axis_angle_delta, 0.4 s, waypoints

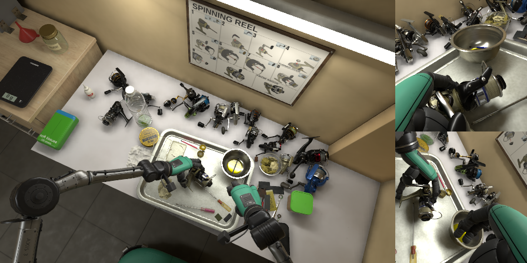R 526 -165 190, 0 -1 -100, 80 60 -1, 40, tips 15 19 124, 24 74 125, 6 75 126, -10 40 66, -22 39 59. L 582 6 22, -14 -43 -89, -91 41 -6, 75, tips 15 -1 125, 23 -94 125, 6 -88 125, -10 -43 54, -22 -42 51. Base. Camera 399 -78 1039, 34 12 -93, 35 -94 0

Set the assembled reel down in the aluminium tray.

right position: 0.0 0.0 0.0; gripper: 4.0; thumb: 0.0 0.0 0.0; index: 0.0 0.0 0.0; middle: 0.0 0.0 0.0; ring: 0.0 0.0 0.0; little: 0.1 0.0 -0.1
left position: 0.1 0.0 -0.2; rotation: -0.51 -0.86 0.05 0.1; gripper: 6.0; thumb: 0.4 -3.9 -0.3; index: -0.2 2.9 -0.1; middle: 0.0 0.9 -0.1; ring: 0.0 0.0 0.1; little: 0.0 0.0 0.0
